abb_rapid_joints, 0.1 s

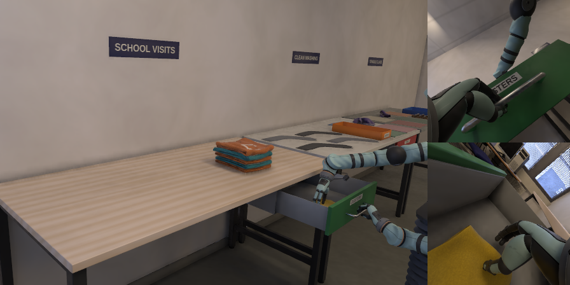R joints 91 0 -58 29 114 -67 -41, 592 159 691, 0 3 -100, -4 100 3, 43, tips 12 12 105, 18 67 106, 4 67 105. L joints -16 -2 -14 115 -30 25 17, 427 115 696, 87 -30 -40, -41 1 -91, 0, tips 13 -36 103, 18 -42 105, 4 -33 100. Torso joints 115. Base. Camera -149 1637 1336, 68 -69 -24, -70 -71 5
T_ROB_R: MoveAbsJ [91.3,0.3,-58.0,29.1,113.5,-67.3,-41.3], vmax, fine, tool0;
T_ROB_R: g_MoveTo 43.3;
T_ROB_R: Set_thumb [12.5,11.6,104.6];
T_ROB_R: Set_index [18.0,67.4,105.5];
T_ROB_R: Set_middle [3.7,67.5,105.2];
T_ROB_L: MoveAbsJ [-15.5,-1.6,-14.4,114.5,-30.0,25.4,17.1], vmax, fine, tool0;
T_ROB_L: g_MoveTo 0.0;
T_ROB_L: Set_thumb [13.2,-35.9,102.7];
T_ROB_L: Set_index [18.1,-41.5,105.1];
T_ROB_L: Set_middle [4.2,-33.3,99.8];
Set_torso [114.5];
Set_base [0.0,0.0,0.0];

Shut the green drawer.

T_ROB_R: MoveAbsJ [91.5,2.3,-58.4,33.1,113.1,-68.1,-38.0], vmax, fine, tool0;
T_ROB_R: g_MoveTo 43.7;
T_ROB_R: Set_thumb [12.6,11.5,104.6];
T_ROB_R: Set_index [18.0,67.0,105.5];
T_ROB_R: Set_middle [3.7,67.3,105.1];
T_ROB_L: MoveAbsJ [-15.6,-0.9,-14.3,115.0,-29.8,25.1,17.6], vmax, fine, tool0;
T_ROB_L: Set_thumb [13.6,-63.9,86.8];
T_ROB_L: Set_index [14.1,-16.1,89.7];
T_ROB_L: Set_middle [4.4,-30.5,97.7];
